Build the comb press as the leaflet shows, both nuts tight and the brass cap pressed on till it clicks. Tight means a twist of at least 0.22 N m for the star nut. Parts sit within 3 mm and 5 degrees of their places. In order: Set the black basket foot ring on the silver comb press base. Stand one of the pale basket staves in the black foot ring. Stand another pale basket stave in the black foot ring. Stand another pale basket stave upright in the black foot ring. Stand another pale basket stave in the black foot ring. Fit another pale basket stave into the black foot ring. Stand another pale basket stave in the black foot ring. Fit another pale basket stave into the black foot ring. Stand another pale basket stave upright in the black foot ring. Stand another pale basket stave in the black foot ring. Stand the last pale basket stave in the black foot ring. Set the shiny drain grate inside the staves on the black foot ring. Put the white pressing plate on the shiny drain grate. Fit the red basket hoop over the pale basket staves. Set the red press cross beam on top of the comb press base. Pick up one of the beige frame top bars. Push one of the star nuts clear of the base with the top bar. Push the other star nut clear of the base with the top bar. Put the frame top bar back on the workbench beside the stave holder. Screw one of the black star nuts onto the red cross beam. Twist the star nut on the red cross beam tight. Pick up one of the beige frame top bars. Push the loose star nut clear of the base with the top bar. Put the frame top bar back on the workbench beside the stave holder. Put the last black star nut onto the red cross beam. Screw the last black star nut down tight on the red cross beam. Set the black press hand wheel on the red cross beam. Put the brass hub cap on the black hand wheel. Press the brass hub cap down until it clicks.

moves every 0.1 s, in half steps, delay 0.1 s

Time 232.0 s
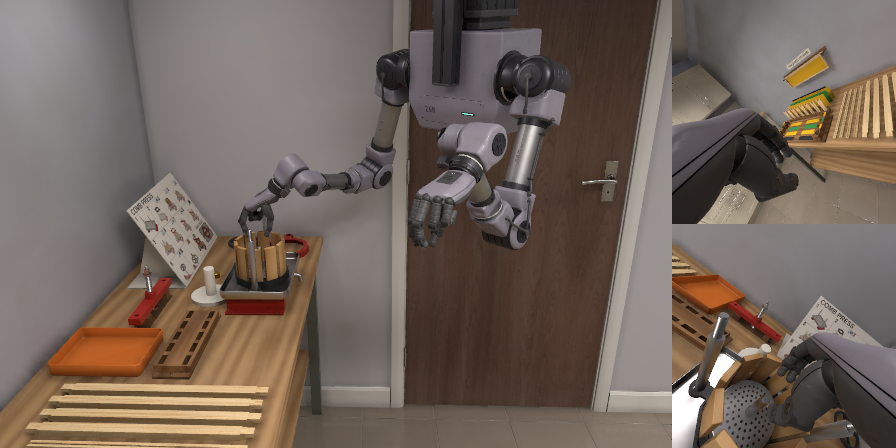C521 R440650637494600498400495506039t515520624i523574625m505574625r489540566l473538559e531619685 L542597488482595476572529563022t515472624i522434626m505435625r489460566l473463560e599619555

R462490494504490498500t500493500i501507500m500508500
R431484488504482495500t500492500i501508500m500508500
R412486484503474492500
R398494483502472494500i500502500
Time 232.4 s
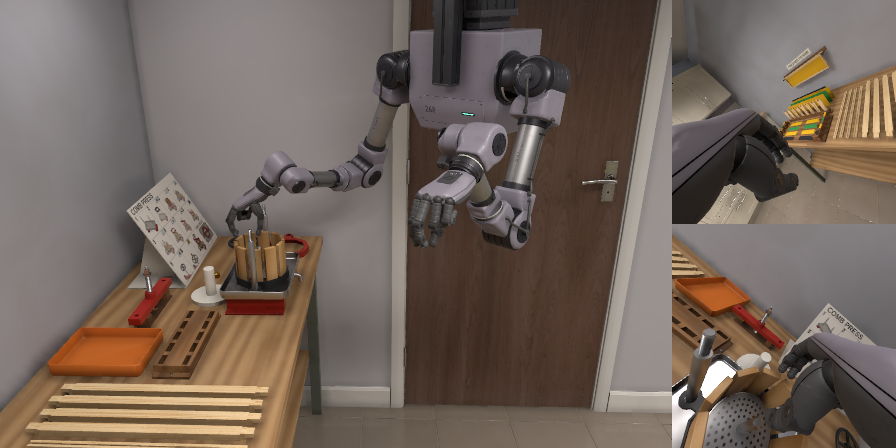C521 R430648635497600500400497496053t515513624i524581625m505581625r489540566l473538559e523618684 L542597488482595476572529563022t515472624i522434626m505435625r489460566l473463560e599619555

R398508483501470496500
R405530486500468497500
R420554487500466500500
R444576485499466502500
